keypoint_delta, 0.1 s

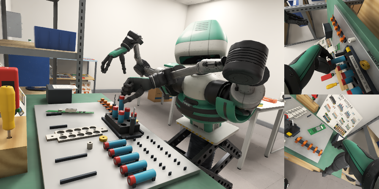R -132 128 971, 1 100 0, -85 0 -53, 96, tips 15 -12 123, 21 106 124, 4 106 125, -13 107 122, -28 104 102. L -54 209 723, -58 53 -62, 73 0 -68, 6, tips 15 -32 124, 15 -62 125, 6 -45 63, -10 -42 56, -22 -41 52. Base. Camera 313, 3 24 97, 99 -13 0

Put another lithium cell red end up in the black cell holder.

R500500500t500500500 L501503501495496501504496493t502481493i503519493m500500500r500500500l501501500 B500500500
